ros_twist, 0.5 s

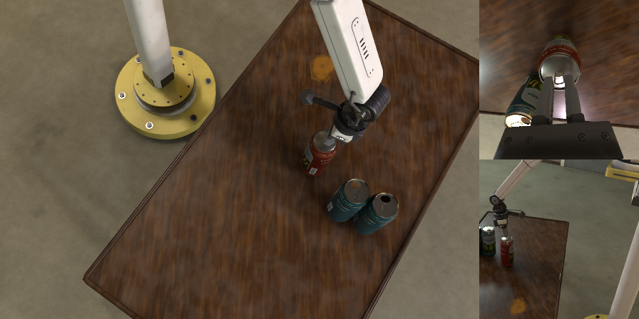R 608 31 605, -16 -8 -98, -45 90 0, 13. Camera 739 -421 1539, -23 27 -94, 69 73 4

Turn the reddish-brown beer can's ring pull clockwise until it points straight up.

twist: {linear: {x: -0.013, y: -0.007, z: 0.000}, angular: {x: 0.23, y: -0.44, z: 0.00}}
gripper: {position: 0.010}
